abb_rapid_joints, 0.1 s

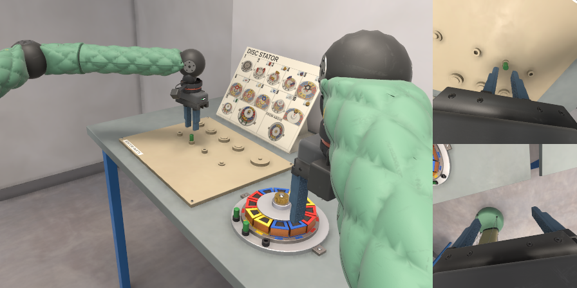R joints 108 75 -84 120 -74 108 -132, 586 -430 1124, 0 0 -100, 0 -100 0, 110. L joints 95 51 -94 90 93 -89 -131, 859 353 931, 0 0 -100, -18 98 0, 28. Torso joints 566. Camera 245 -657 1437, 52 73 -44, 82 -57 2
T_ROB_R: MoveAbsJ [108.3,75.2,-83.9,120.4,-73.7,107.7,-132.0], vmax, fine, tool0;
T_ROB_R: g_MoveTo 110.0;
T_ROB_L: MoveAbsJ [95.3,51.0,-94.5,90.2,93.0,-89.4,-130.8], vmax, fine, tool0;
T_ROB_L: g_MoveTo 27.7;
Set_torso [566.1];

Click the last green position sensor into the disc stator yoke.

T_ROB_L: MoveAbsJ [95.2,51.0,-94.5,90.1,92.9,-89.3,-130.8], vmax, fine, tool0;
